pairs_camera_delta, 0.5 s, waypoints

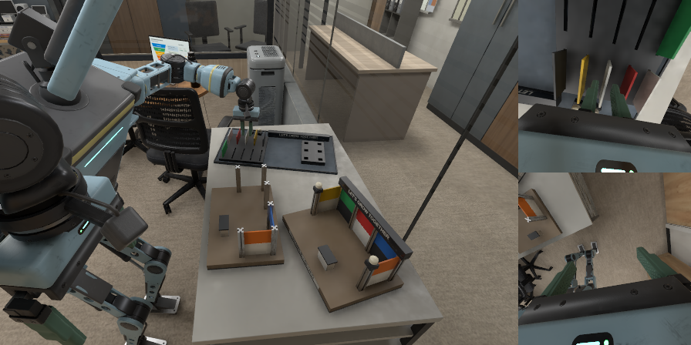R -188 130 320, 0 77 64, -9 64 -77, 110. L -56 -183 1231, -1 78 63, -99 -9 10, 23. Base. Camera 699, 1 -77 -63

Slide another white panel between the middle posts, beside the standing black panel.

R: position x=+0 y=+0 z=+0 rotation rx=-0.4 ry=-0.2 rz=+0.1 | L: position x=+0 y=+1 z=+1 rotation rx=+0.0 ry=+0.0 rz=-0.1 grip=-22
